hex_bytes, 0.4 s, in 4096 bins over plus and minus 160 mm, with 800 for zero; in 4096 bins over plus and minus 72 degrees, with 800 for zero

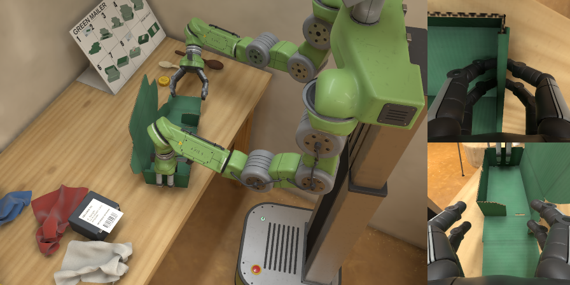R -67 1181 1146, -10 49 -86, -99 0 11, 96, tips 18 -57 147, 18 56 147, -18 56 147, -18 -56 147. L -126 1259 817, 0 100 0, -12 0 -99, 7, tips 18 14 145, 18 -9 145, -18 -10 145, -18 14 146. Base. Camera 2113, 2 79 61, 100 -2 0

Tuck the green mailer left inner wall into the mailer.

56E8376E48008008002198007CA8018008468028008467F58007BA8028007FC800800800800E9E80080D8058007DA8088007E880480081E801800800800
